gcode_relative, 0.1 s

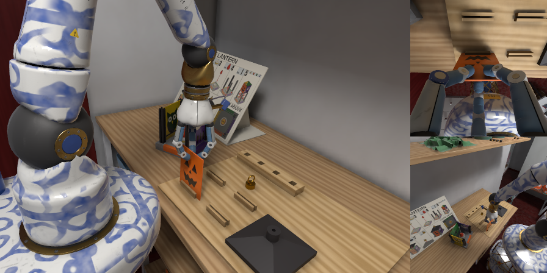R 361 89 125, -4 -1 -100, -44 -90 3, 18, tips 0 -17 147, 15 9 147, -15 8 147. Base. Camera 36 -435 496, 50 73 -46, 84 -54 5

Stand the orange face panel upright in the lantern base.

G91 G1 X0.0 Y0.0 Z0.0 A0.0 B0.0 C0.0 S9.8
M100 (thumb) 0.0 1.9 0.0
M100 (index) -2.1 -2.1 0.1
M100 (middle) 2.1 -0.7 0.1
